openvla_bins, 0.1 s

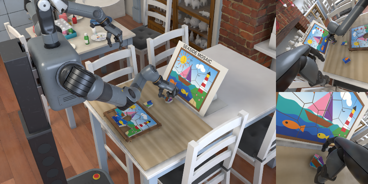R 183 30 1853, 7 80 60, 100 -4 -6, 30, tips 17 15 108, 27 78 109, 6 44 75, -13 41 66. L -135 -281 1886, 5 80 59, -96 -13 26, 30, tips 16 -15 124, 26 -78 125, 6 -44 75, -13 -40 66. Base. Camera 1903, -6 -80 -59

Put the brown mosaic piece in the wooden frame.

128 128 128 128 128 128 82 128 127 129 128 129 129 128 128 128 128 128 128 128 128 128 128 128 128 79 128 128 128 128 128 128 128 128 128 128 128 128 128 128 128
